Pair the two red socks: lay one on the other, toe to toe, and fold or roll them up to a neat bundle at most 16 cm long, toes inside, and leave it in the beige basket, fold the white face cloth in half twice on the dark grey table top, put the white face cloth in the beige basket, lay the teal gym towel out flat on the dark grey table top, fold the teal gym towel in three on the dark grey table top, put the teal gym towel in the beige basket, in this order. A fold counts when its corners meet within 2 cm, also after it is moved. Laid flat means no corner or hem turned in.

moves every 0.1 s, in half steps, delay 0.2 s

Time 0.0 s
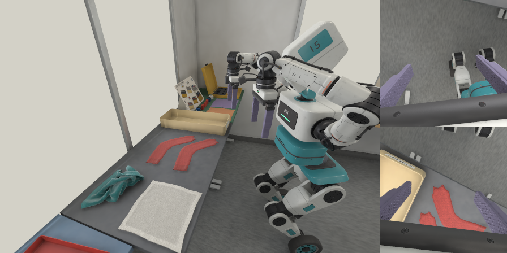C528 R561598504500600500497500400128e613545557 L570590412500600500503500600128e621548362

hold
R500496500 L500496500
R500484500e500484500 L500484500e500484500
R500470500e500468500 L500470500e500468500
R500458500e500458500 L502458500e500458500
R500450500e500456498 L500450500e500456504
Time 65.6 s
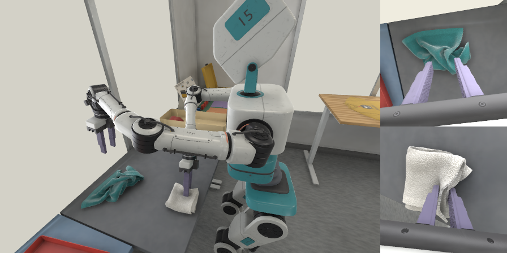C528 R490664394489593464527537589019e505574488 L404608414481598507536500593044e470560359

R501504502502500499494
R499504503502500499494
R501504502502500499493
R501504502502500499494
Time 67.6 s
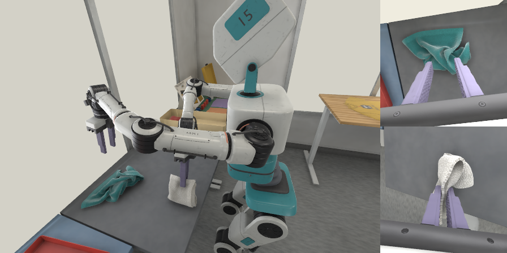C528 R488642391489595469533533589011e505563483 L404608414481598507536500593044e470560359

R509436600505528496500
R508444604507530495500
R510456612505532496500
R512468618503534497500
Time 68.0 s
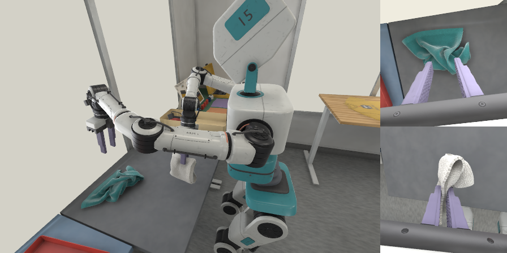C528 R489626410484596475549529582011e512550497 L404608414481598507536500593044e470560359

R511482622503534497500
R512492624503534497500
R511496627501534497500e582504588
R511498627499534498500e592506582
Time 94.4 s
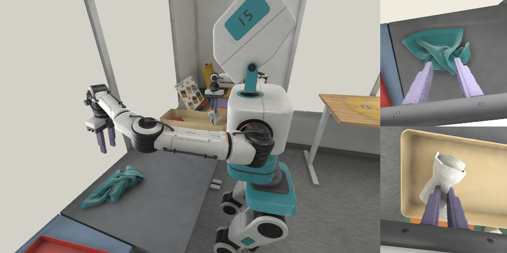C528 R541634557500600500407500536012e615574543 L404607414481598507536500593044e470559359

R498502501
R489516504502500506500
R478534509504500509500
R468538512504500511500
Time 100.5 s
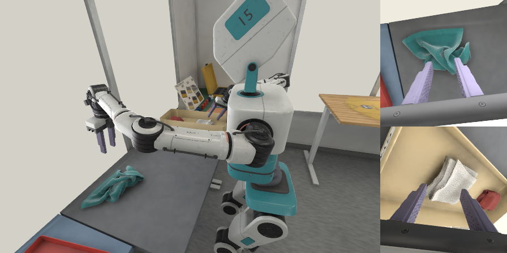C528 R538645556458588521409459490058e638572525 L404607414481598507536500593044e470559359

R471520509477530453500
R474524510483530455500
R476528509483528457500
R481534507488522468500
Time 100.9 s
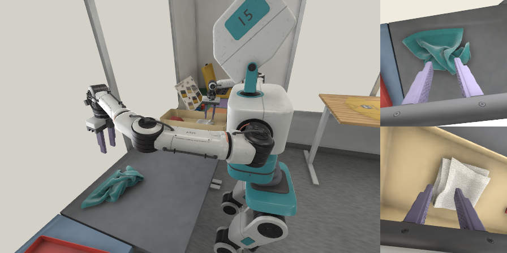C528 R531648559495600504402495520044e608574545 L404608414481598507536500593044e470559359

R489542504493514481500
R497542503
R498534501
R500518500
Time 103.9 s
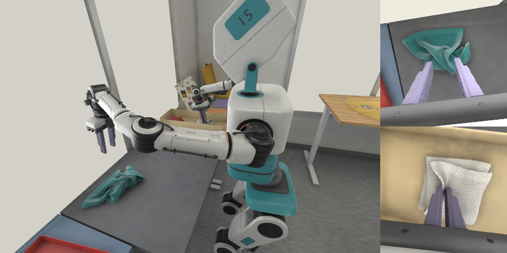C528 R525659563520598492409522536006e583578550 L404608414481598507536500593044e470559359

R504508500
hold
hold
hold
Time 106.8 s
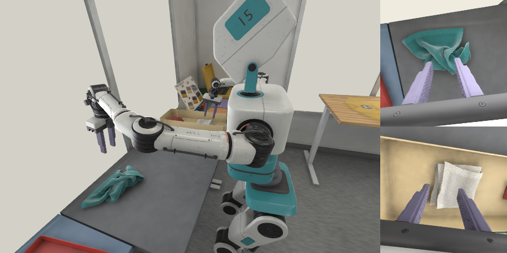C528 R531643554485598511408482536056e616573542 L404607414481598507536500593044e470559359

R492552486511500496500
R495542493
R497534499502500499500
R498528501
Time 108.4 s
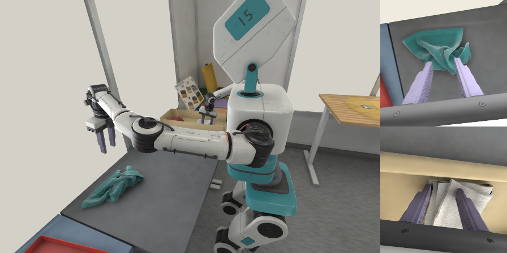C528 R525662551490597523408482534051e603575547 L404607414481598507536500593044e470559359

R491498504500500500490
R496498501501500502490
R500500500500500500490
R502500499500500500490
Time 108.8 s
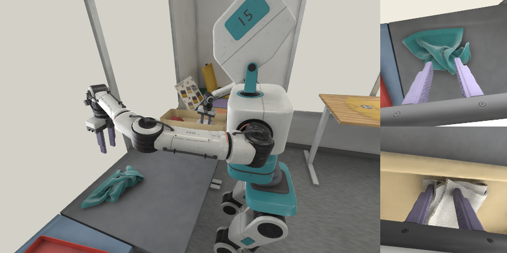C528 R523661552490597523408482534041e601576548 L404608414481598507536500593044e470559359

R500500500500500500490
R500500500500500500490
hold
hold
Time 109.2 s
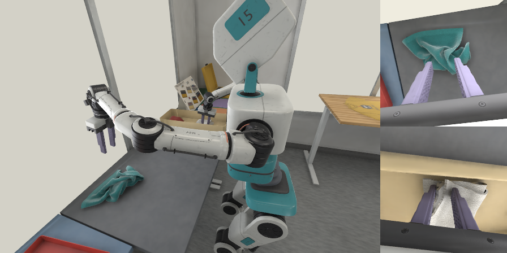C528 R523661552490597523408482534031e601575548 L404607414481598507536500593044e470559359

R500500500500500500490
R500500500500500500490
R500500500500500500490
hold
R500502500500500500492
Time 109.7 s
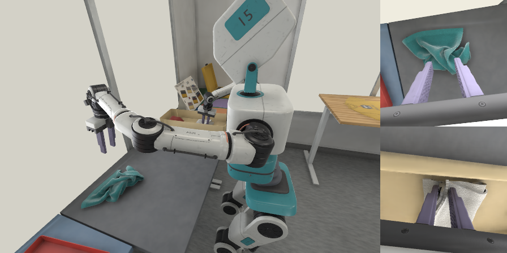C528 R523661552490597523408482534021e601575548 L404607414481598507536500593044e470559359

R500502500500500500494
R500500500500500500494
R500500500500500500495
R500500500500500500495
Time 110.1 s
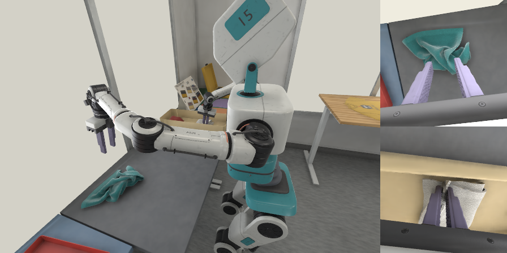C528 R522661552490597523408482534009e601575548 L404607414481598507536500593044e470559359

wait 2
R502496499
R502488499
R504484499
R506484500
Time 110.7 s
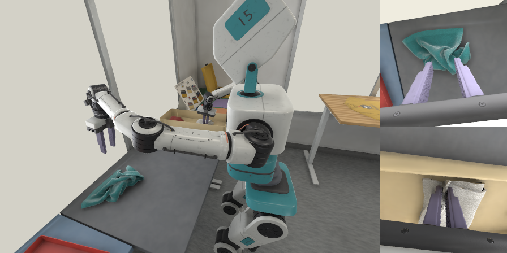C528 R523661552490597523408482534008e601575548 L404608414481598507536500593044e470559359

R510488498
R516496496
R514504497
R510512498
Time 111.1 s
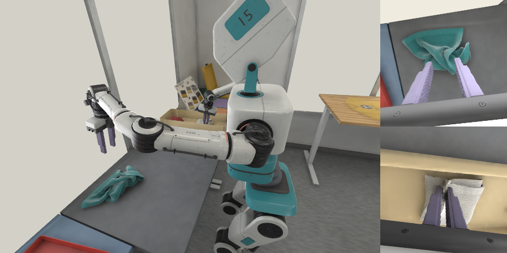C528 R524658551490597523408482534008e603575547 L404608414481598507536500593044e470559359

R504512500
hold
hold
R500500500
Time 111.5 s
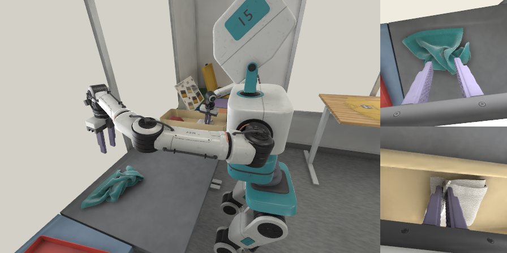C528 R526659551490597523408482534008e605574547 L404608414481598507536500593044e470559359

R502506499
R504510499500500500510
R509508496
R515504494500500500529
R520504492
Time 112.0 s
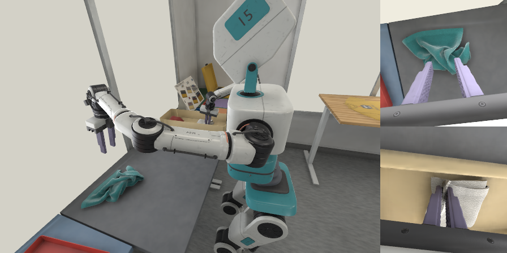C528 R527661551490597523408482534008e605574547 L404607414481598507536500593044e470559359

R522504491499500496540
R520504492498502494523
R519502493498502494500
R511500496
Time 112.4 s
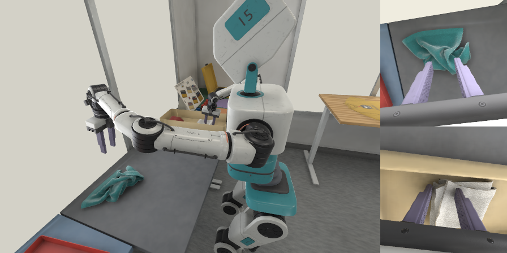C528 R531661549491597523407483534054e608574546 L404607414481598507536500593044e470559359

R504496499
R503482501498500501500
R501466502496500501500
R498454507493498503500e519504495
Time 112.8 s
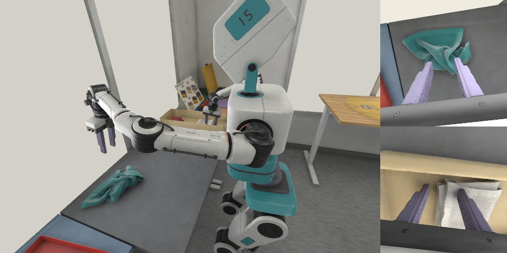C528 R533661548493597522407486535058e609573545 L404607414481598507536500593044e470559359

R494452513490498502500
R492450523486500501500
R490448530483500500497
R488454528484500502500
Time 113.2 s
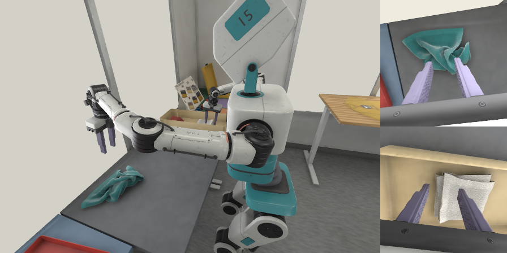C528 R533652550492598517407486535058e612574544 L404608414481598507536500593044e470559359

R488462524486500503500
R492478514492498501500
R498494505498500501497
hold
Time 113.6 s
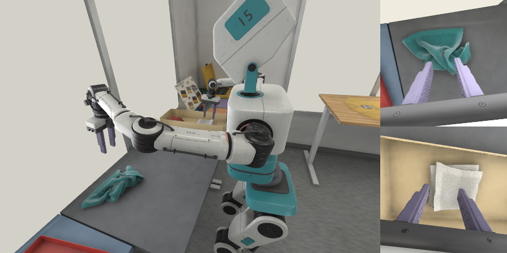C528 R531642555490599505408489536058e612574544 L404607414481598507536500593044e470559359

R502500499502500499500
hold
R500500500
hold
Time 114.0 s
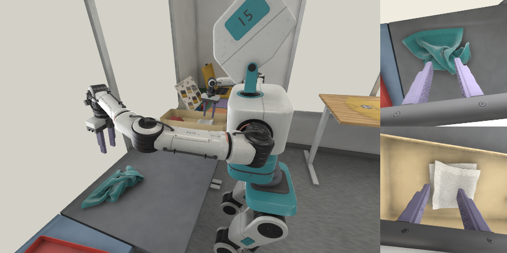C528 R530641556490599504407490536055e612574544 L404607414481598507536500593044e470559359

hold
R502518495501500491496
R505536490502500484491
R505544485505500481500
R507544484505500479487
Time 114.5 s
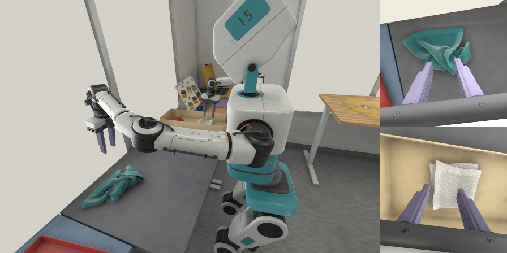C528 R531644555495600504407493536055e608574545 L404607414481598507536500593044e470559359

R506540487503502481500
R505534490505502485500
R502520493503500490500
hold
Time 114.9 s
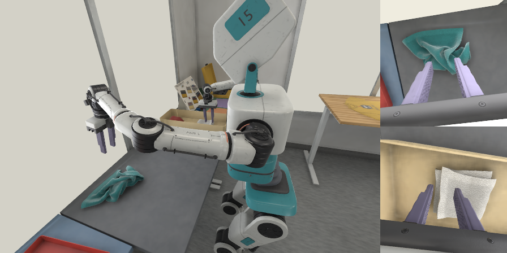C528 R532652553508599507407504537042e601575548 L404607414481598507536500593044e470559359

hold
hold
R500506500501500504497
R500514500502500506500
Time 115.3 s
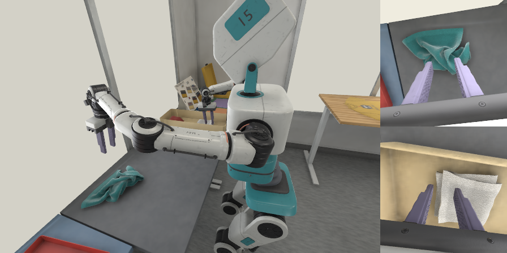C528 R532655552512599508407508537042e598576548 L404607414481598507536500593044e470559359

R500518500503500507500
R498518501503500507500
R498516501505500507495
R498516501504498505500
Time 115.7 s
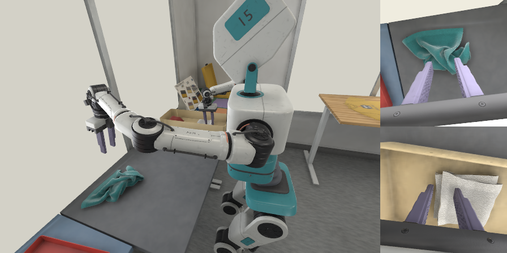C528 R532657552508599510407504537039e600575548 L404607414481598507536500593044e470559359

hold
hold
R500500500
hold
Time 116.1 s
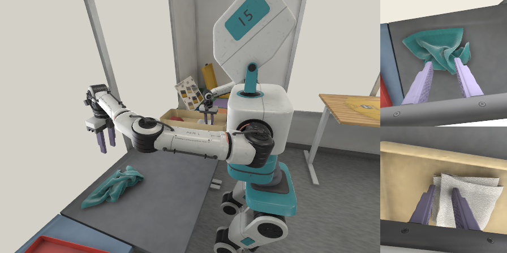C528 R532660552505599512407500536034e601575548 L404607414481598507536500593044e470559359

R500500500500500500494
R496502501
R493504503500500500490
R489502504500500500490
R487500505500502500490
R485500506500500500490
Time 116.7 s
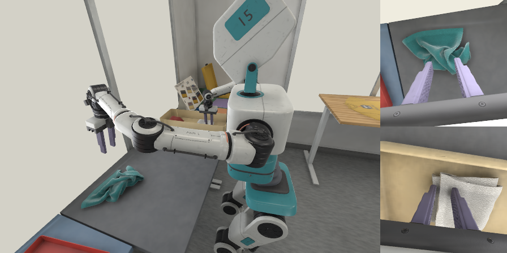C528 R531661552505599512407500536023e600575548 L404607414481598507536500593044e470559359

R487500505500500500493
R493500503501500502493
R496500501501500502493
R500500500500500500500
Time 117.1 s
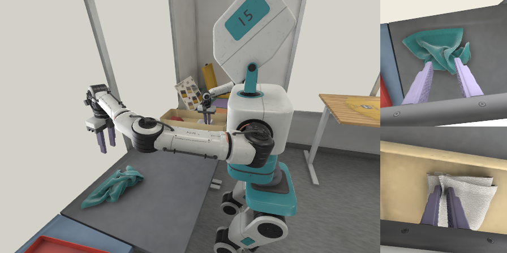C528 R528661553505599512407500536013e598576549 L404607414481598507536500593044e470559359

hold
R500502500500500500495
hold
hold
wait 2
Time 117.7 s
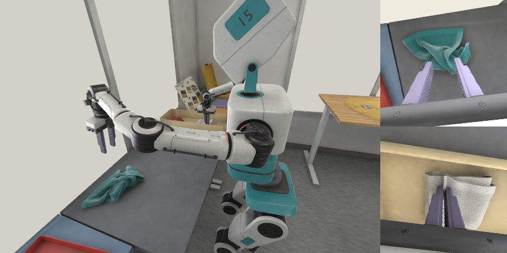C528 R528661553504599512407500536004e598576549 L404607414481598507536500593044e470559359

hold
hold
R503494501
R504488500
R508488499
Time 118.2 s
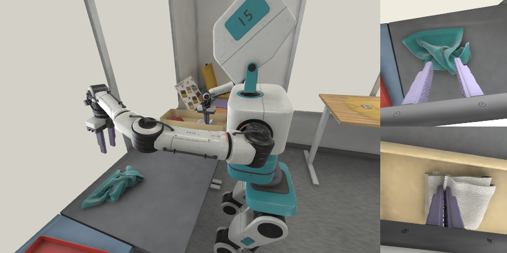C528 R528661553504599512407500536003e598576549 L404608414481598507536500593044e470559359

R513492499
R513498501
R513502501
R511508500
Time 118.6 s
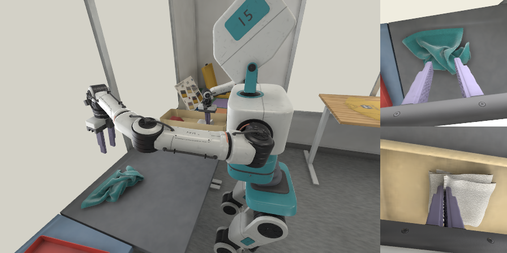C528 R530658553504599512407500536003e600575548 L404607414481598507536500593044e470559359

R506512498500500500511
R506510498
R509506496500500500529
R517504493
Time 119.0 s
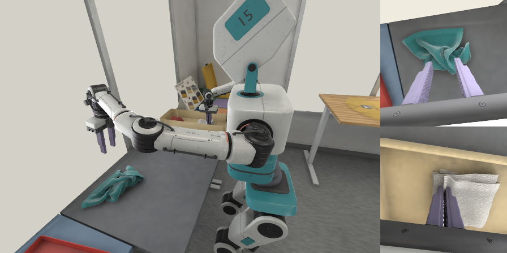C528 R532660553504599512407500536003e602575548 L404607414481598507536500593044e470559359

R520502492500500500540
R519500493500500500524
R517496493
R511482496498500501500
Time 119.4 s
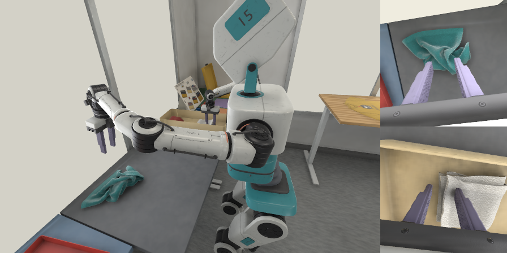C528 R535661552504599512407499536050e604574547 L404607414481598507536500593044e470559359

R502464499496500501500
R497454503495500504500
R491448506495500509500
R484444508495498515500e526502490
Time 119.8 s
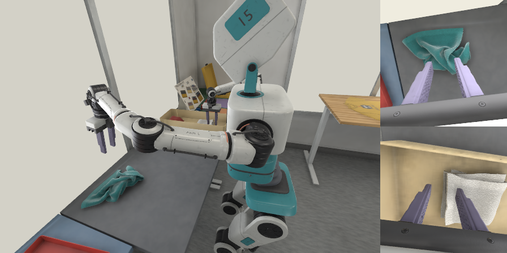C528 R537655551503599511407499536050e608573546 L404607414481598507536500593044e470559359

R480442510495498519500e530504488
R479446512495500521500e525502488
R483456511496500517500e522502491
R491478506499500509500
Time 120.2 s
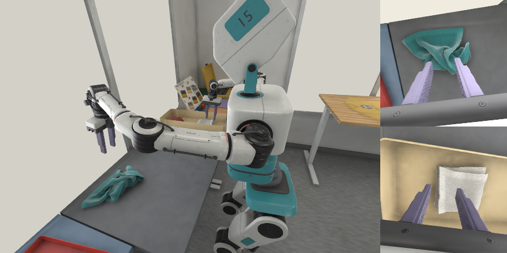C528 R533643553491599507407489536050e614573543 L404607414481598507536500593044e470560359

R496494501
R498500501500500500500
R500500500
R499500496500496500500 L499502498500502500500
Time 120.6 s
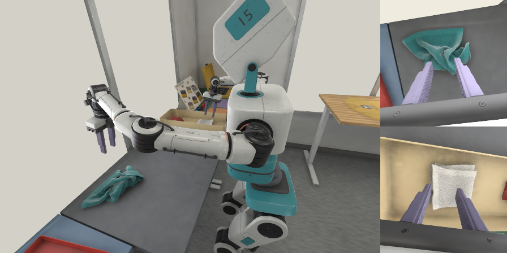C528 R531638554485599506408484536050e616574542 L404608414481598507536500593044e470559359

R488494481502478499500 L500508494497514499500
R475488463504456499500 L501516487493526498500
R463482444506434500500 L500524478491538499500
R455476429508418499500 L500530472489548500500
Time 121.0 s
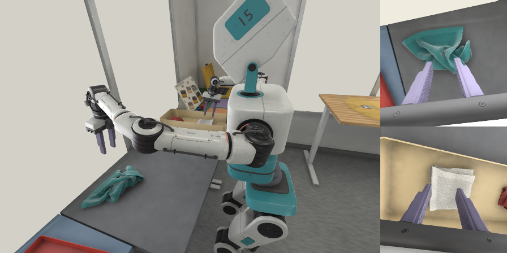C528 R530638551485599505404484525050e616574542 L404609413482598507543501590044e470560359

R450474423509412501500 L499534470489554498500
R450474423509410501500 L499534470489554498500
R450476423510410503500 L500532472489554498500
R450474423510410505500 L500532472490554497500
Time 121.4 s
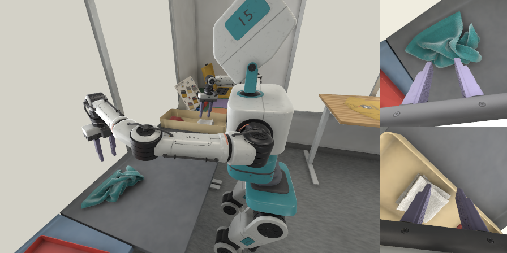C528 R520632536483598501408484464050e607573546 L404616407485599505572507569044e469563355

R450474423510410505500 L500534472490554497500
R451474425510412505500 L500532472490554497500
R453476424509412507500 L501532470490552497500
R453476424510412509500e428488502 L501532470490552497500e499506487
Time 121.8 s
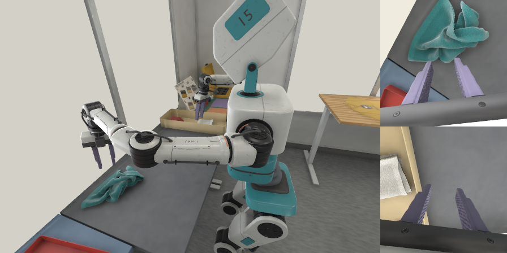C528 R509627519481598497452488413050e593574549 L404623401489599503594510533044e469567352

R452476426512414508500e426482499 L500532472492552497500
R454476432512420508500 L499528475492550497500
R466482445507436508500 L500524478494540496500
R477486462505454507500 L501516487495528498500
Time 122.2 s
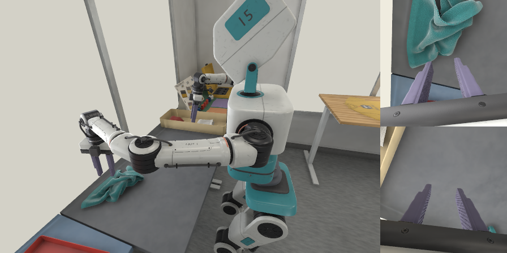C528 R499621503479597492516496401050e576571550 L404630394492600500599508494044e469569349

R488494481502476506500 L502508493
R495498493 L499502498500504500500
hold
hold
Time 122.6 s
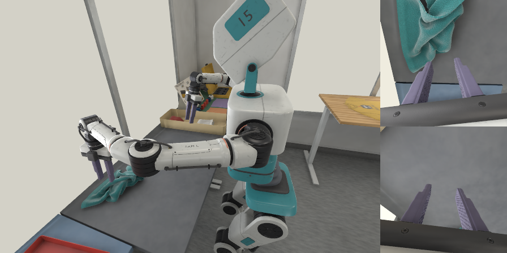C528 R494619496478597489544500410050e567570549 L404633392493600498597507477044e469571348

B500500499
B505500490
B512500473
R499502503 L500502504 B520499455
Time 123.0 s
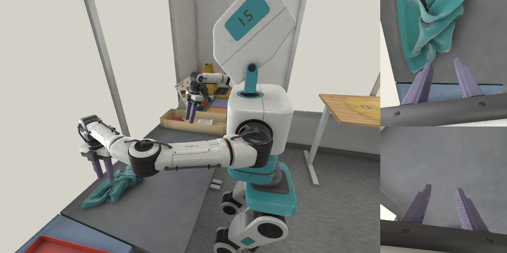C528 R495619496477597489543500410050e567571549 L404633392493600499597507476044e469571348

R500502504 B524499444
L500500504 B525499442
B523499448
B518499460
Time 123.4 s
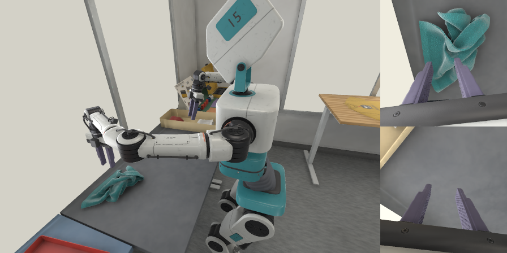C528 R499619510476597492530500405050e577571552 L395633420493600500593506463044e455571364

B509499479
L499498496
R499498496 L500498493
hold
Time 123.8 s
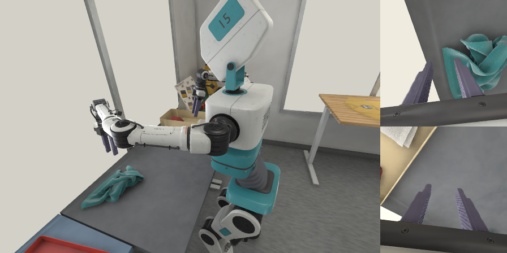C528 R503619520475597495521500402050e587571553 L390633441493600500588506454044e443571383

hold
hold
hold
hold
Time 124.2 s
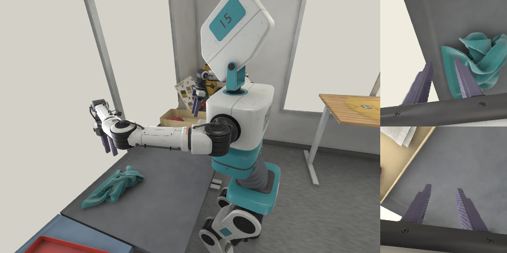C528 R503619519475597495521500402050e586571553 L391633439493600500589507454044e443571381

L499524498500500497500
L499548498498500494500
L499566498497500492500
L497574500498500490500
L496578498498500490500
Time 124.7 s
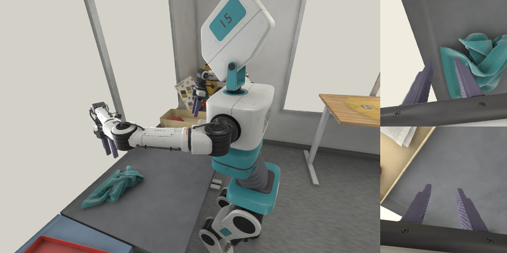C528 R503619519475597495521500402050e586571553 L391638439495600500589504454044e443574383

L496576498497502492500
L498572497498502494500
L499564498498500494484
L498550501
